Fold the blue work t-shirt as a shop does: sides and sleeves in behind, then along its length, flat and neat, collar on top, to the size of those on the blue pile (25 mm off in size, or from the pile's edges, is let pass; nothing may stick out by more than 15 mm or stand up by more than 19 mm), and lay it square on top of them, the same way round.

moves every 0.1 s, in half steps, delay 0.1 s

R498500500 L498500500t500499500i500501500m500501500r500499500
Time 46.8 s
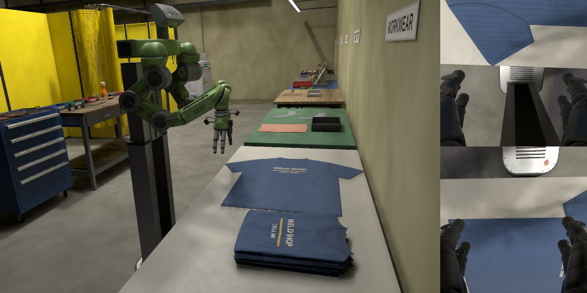C517 R498617633500600500528500596126t518426647i518574647m482574647r482426647e426582639 L500617692500600500472500404126t518574647i518426647m482426647r482574647e447581740

R500500500 L500500500t500494500i500506500m500506500r500494500
R500500498500502500500 L502500502500498500500t500488500i500512500m500512500r500488500
R501498494500504500500 L507500503500496500500t500489500i500512500m500512500r500488500
R504498489500506500500 L510502506500492500500t500491500i500511500m500511500r500489500
R507498486500510500500 L514502507500490500500t500494500i500511500m500511500r500489500
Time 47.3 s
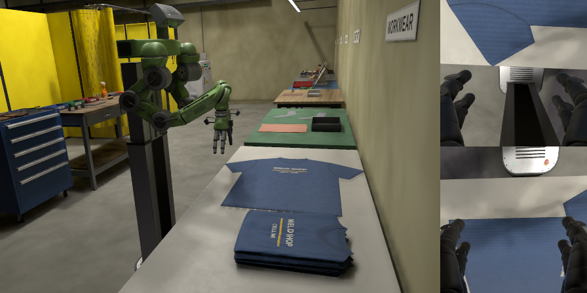C517 R498617633500600500529500596126t518426647i518574647m482574647r482426647e427582639 L501617692500600500474500404110t518563647i518437647m482437647r482563647e447581740

R508498482500512500500 L521504510500488500500t500495500i500511500m500511500r500489500
R509498477500514500500 L525504511500486500500t500495500i500511500m500511500r500489500
R513498475500516500500 L527506512500482498500t500493500i500511500m500511500r500489500
R514498472500518498500 L532508514500480498500t500492500i500511500m500511500r500489500
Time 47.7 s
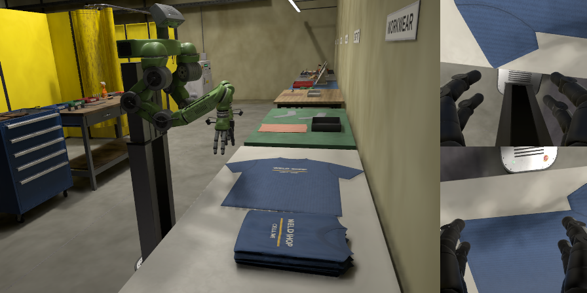C517 R500616629500600500537500593126t518426647i518574647m482574647r482426647e429582639 L505618694499600500482500402090t518556647i518449647m482449647r482551647e449582738

R515498468500520498500 L536508515500478500500t500492500i500511500m500511500r500489500
R517496464498522500500 L538508516500476500500t500491500i500511500m500511500r500489500
R518496461498524500500 L541508518502474500500t500491500i500505500m500505500r500495500
R518496461500524500500 L543508519502474498500t500491500i500505500m500505500r500495500
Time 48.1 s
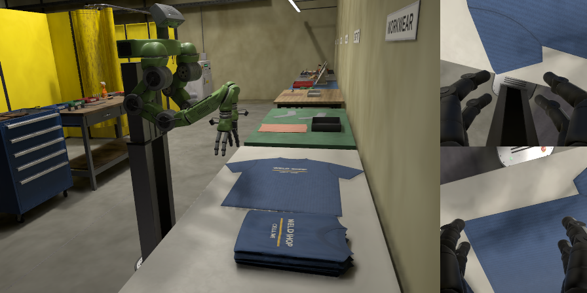C517 R504616622500600500550500587126t518426647i518574647m482574647r482426647e434581638 L513620697499600499498499400068t518546647i518462647m482462647r482538647e452584735

R520496461500526500500 L545508519500472498500t500490500
R520496459500526498500 L546510521500472498500t500497500i500508499m500508499r500492499
R519496457500528498500 L547510520500470500500t500489498i500519496m500519496r500481496
R519496457498528500500 L547510520500470500500t500498499i500502499m500502499r500498499
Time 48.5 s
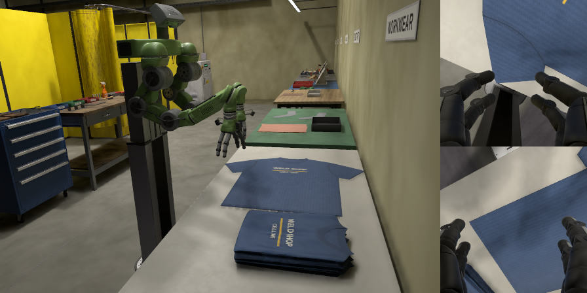C517 R508616613500600500565500576126t518426647i518574647m482574647r482426647e440581635 L523622701500600500518500402052t518535647i518467647m482467647r482533647e458586732

R521494456498528500500 L547510520500470498500t500498500i500495501m500495501r500505501e533504491
R521496456500526498500 L546510521502470498500e529498494
R519496457500526498500 L546510521502472498500i500494501m500494501r500506501e531496493
R518496459498526498500 L545508519500472498500e534498495
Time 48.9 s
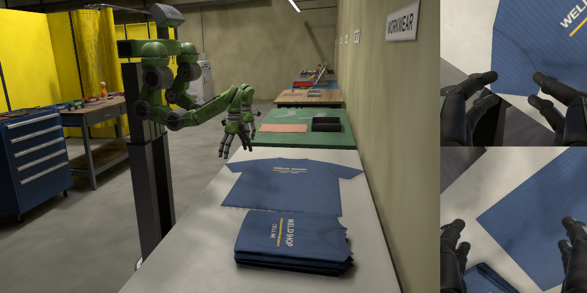C517 R513615604500600500579500561126t518426647i518574647m482574647r482426647e446580631 L533624705499600500540500408047t518533646i518469647m482469647r482531647e465587730

R518496461498526500500 L543508519500472498500e534496495
R519496463500524500500e526490480 L541508520500474498500e532498497
R517494464500522498500e522488481 L539506518500476498500e530498497
R514496468500520498500e519488484 L534506515500478500500e530502497
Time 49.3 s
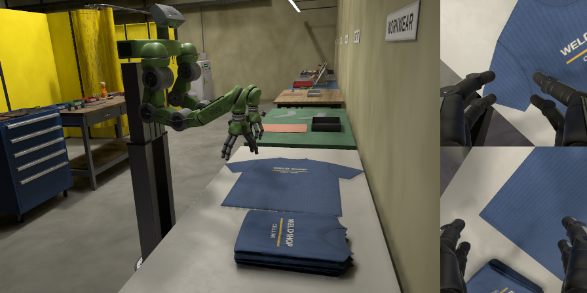C517 R517615595499600500589500545126t518426647i518574647m482574647r482426647e452579627 L543626709500600500557500418049t518533647i518467647m482467647r482533647e472586729

R512496471500518498500e517488484 L530506514500480500500
R511496475498516500500 L528506514502482498500
R509498477498514500500 L523504513502484498500
R508498482500512498500 L521502510500488498500
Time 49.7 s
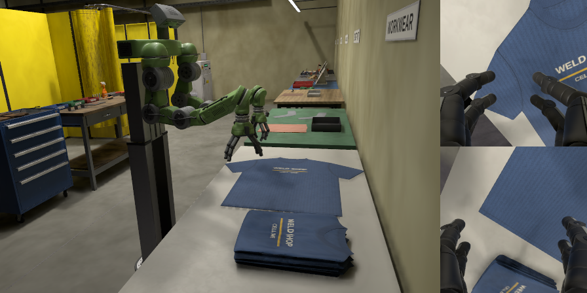C517 R520614589500600500595500532126t518426647i518574647m482574647r482426647e456576623 L550628712500600500569500428049t518533647i518467647m482467647r482533647e478586729

R505498487500510498500e510494492 L516502507500490500500
R504496489500508500500e509490494 L510502506500492500500
R501498494e507492496 L505502505
Re504498499 L500500502500498498500
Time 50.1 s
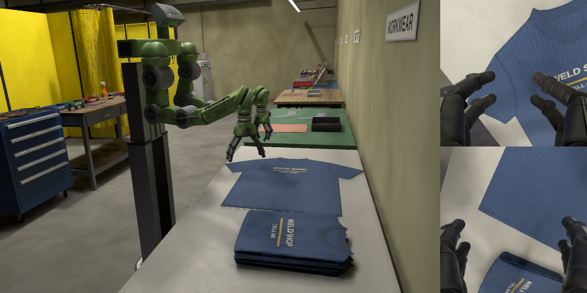C517 R522614585500600500597500525126t518426647i518574647m482574647r482426647e458575621 L554629713500600500575500434049t518533647i518467647m482467647r482533647e481586729

R498498500
L498498500
hold
hold
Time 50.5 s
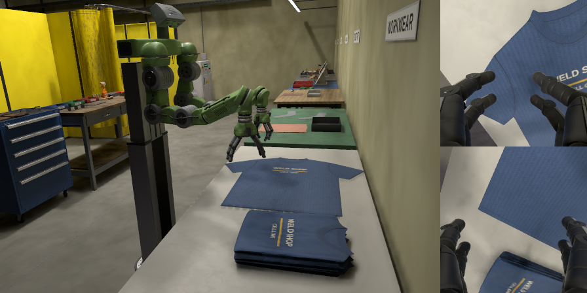C517 R522614585500600500597500524126t518426647i518574647m482574647r482426647e458575621 L554629713500600500575500434049t518533647i518467647m482467647r482533647e481587729

hold
hold
R496496501 L497498503
hold
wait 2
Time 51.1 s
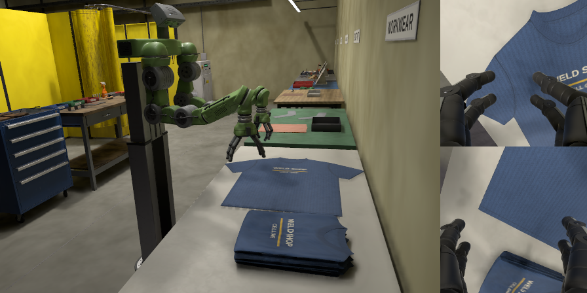C517 R522614585500600500597500524126t518426647i518574647m482574647r482426647e458575621 L554629714500600500575500434049t518533647i518467647m482467647r482533647e481587729

R498500502
R498502500500502500500t500506500i500494500m500494500r500506500 L498500500
R498504500500504500500t500512500i500489500m500489500r500511500 L498502500500498500500
R498506498500506498500t500511500i500489500m500489500r500511500 L500504502500496500500
R497510497500506498500t500509499i500489499m500489499r500511499 L501508504500494500500
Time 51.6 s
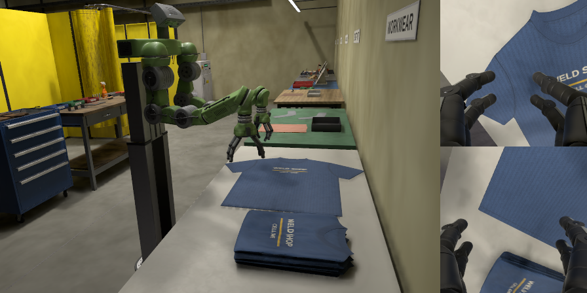C517 R522614585500600500597500523120t518432647i518568647m482568647r482432647e458575621 L554629714500600500576500435049t518533647i518467647m482467647r482533647e481587729

R494516493500508500500t500506500i500489500m500489500r500511500 L503512503500492500500
R494520493500510500500t500505500i500489500m500489500r500511500 L503514503500492500500
R496524491500512500500t500505500i500488500m500488500r500512500 L505516505500490500500
R496530491498514500500t500507500i500489500m500489500r500511500 L505518505500488500500
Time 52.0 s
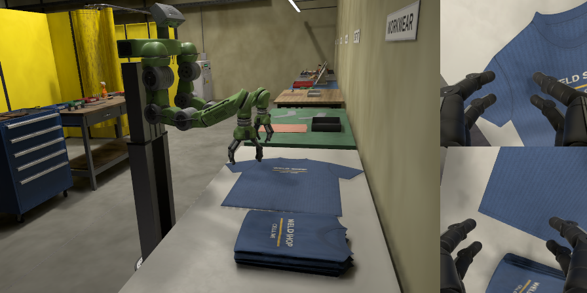C517 R522618583500600500598500517096t518442647i518554647m482554647r482446647e458578621 L555632714500600500579500438049t518533647i518467647m482467647r482533647e482588729

R496532491498516500500t500508500i500489500m500489500r500511500 L505522505500486500500
R494536491500518500500t500508500i500488500m500488500r500512500 L505524505500486500500
R493538487500518498500t500509500i500489500m500489500r500511500e495518497 L506526507500486500500
R495540487500518498500t500509500i500495500m500495500r500505500e495520497 L506526507500486498500e504508501
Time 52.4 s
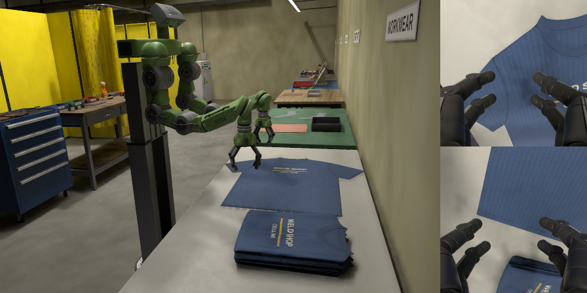C517 R521625581500600500600500506074t518451647i518541647m482541647r482459647e458583620 L557636715499600500584500446049t518533647i518467647m482467647r482533647e483591729

R493540487500518500500t500509500i500496500m500496500r500504500 L508526507500484498500
R493542487500518500500t500510500 L507528505500484500500
R495544489500518498500t500505499i500489498m500489498r500511498 L507530505500486500500
R495544489500518498500t500501500i500498500m500498500r500502500 L506532507500486500500
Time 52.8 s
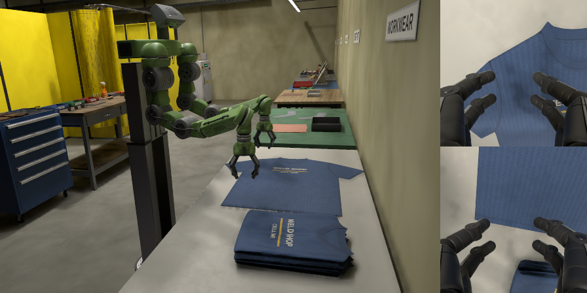C517 R520634578500600500600500492057t518462647i518535647m482535647r482465647e457588619 L559642716500600500590500456049t518533647i518467647m482467647r482533647e484593729

R495544489500516500500t500503500i500496500m500496500r500504500 L506528507500486498500
R494544491500514500500i500504501m500504501r500496501 L505528505500488500500
R494542493498514500500t500503500 L505528505500488500500
R496540493498512498500r500497500 L503528505500490500500
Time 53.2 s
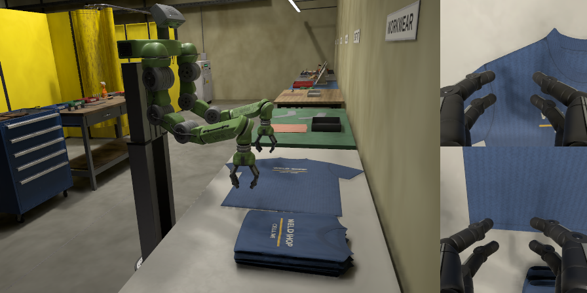C517 R519644576500600500598500481048t518466647i518530647m482530647r482470647e456593619 L560649717499600500594501465049t518533647i518467647m482467647r482533647e485596729

R497538495500510498500 L503526503500492498500
R495536495500508500500 L500524502500494498500
R497532497 L498522502500496500500
R498530498500502498500 L500520502500498500500
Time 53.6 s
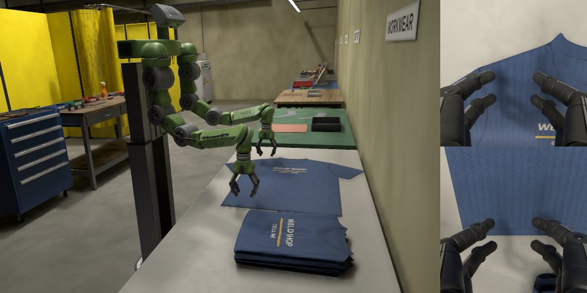C517 R519652574500600500596500473050t518467647i518533647m482533647r482467647e456596619 L561655718500600500596500471049t518533647i518467647m482467647r482533647e485598729

R498526500500502498500 L500518502
R498522500 L498514500
R498516500 L496512501
R498514500 L498510500
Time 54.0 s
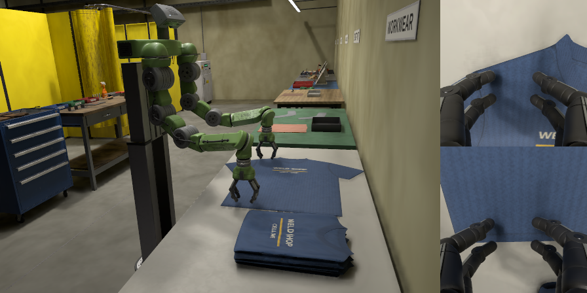C517 R519658574500600500596500472050t518467647i518533647m482533647r482467647e456598619 L561659718499600500596501472049t518533647i518467647m482467647r482533647e485599730

R498508500 L498506500
R498506500 L498502500
hold
L498500502
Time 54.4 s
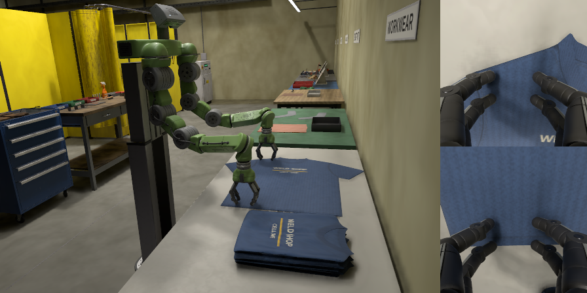C517 R519661574500600500596500472050t518467647i518533647m482533647r482467647e456599619 L561661718499600500596501472049t518533647i518467647m482467647r482533647e485599729

hold
R498498502
hold
R498500500 L498500500
R498502500 L498502500
R498502500 L498504500
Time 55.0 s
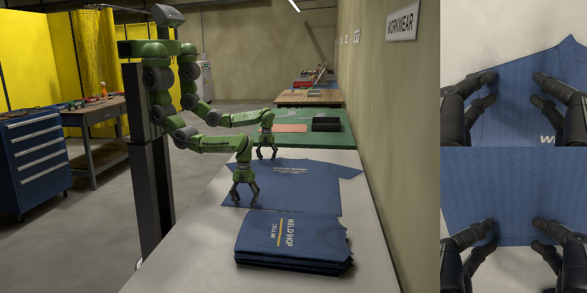C517 R519661574500600500596500472050t518467647i518533647m482533647r482467647e455599619 L561661718499600500596501472049t518533647i518467647m482467647r482533647e485599730

hold
R498502500 L498500500
L498500500
L498502500
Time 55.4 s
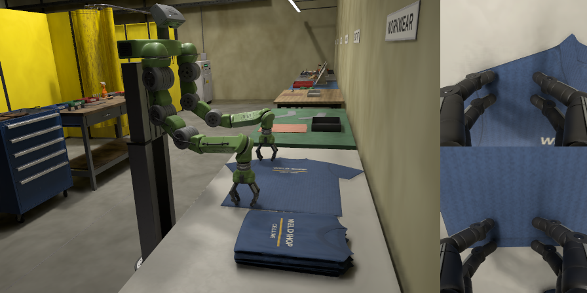C517 R519662574500600500596500472050t518467647i518533647m482533647r482467647e455599619 L561662718499600500596501472049t518533647i518467647m482467647r482533647e485600730

R498500502 L498502500
R498502502 L498502500
R498502500 L498502500
hold
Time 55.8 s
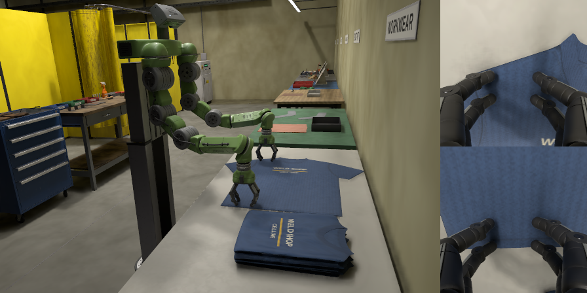C517 R519662574500600500596500472050t518467647i518533647m482533647r482467647e455599619 L561662718499600500596500472049t518533647i518467647m482467647r482533647e485600730

R498500500
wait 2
R498502502 L498502500
L498504500
R498504500
L498504500
